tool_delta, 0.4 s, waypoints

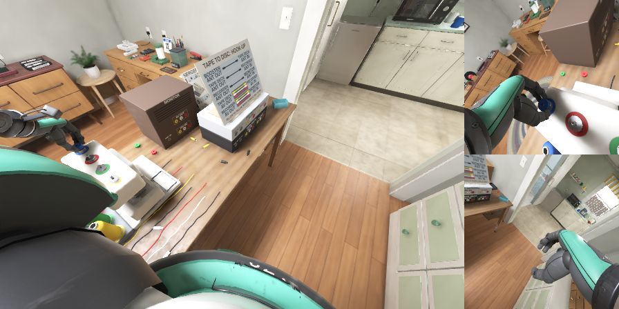R 475 99 62, 5 99 13, 33 -14 93, 44, tips 16 17 125, 24 76 125, 6 76 125, -10 40 66, -21 39 59. L -539 381 363, -1 100 -1, 32 0 -95, 23, tips 15 -26 124, 24 -63 125, 7 -65 125, -10 -40 65, -21 -39 59. Base. Head 20 48. Camera 643, -1 77 64, 100 2 0

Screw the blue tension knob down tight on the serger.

R500500500500500500501t500500500i500500500m500500500r500500499l500500500 L498500501500501525483t503471490i498514495m499514494r500500496l501499495 B500500500
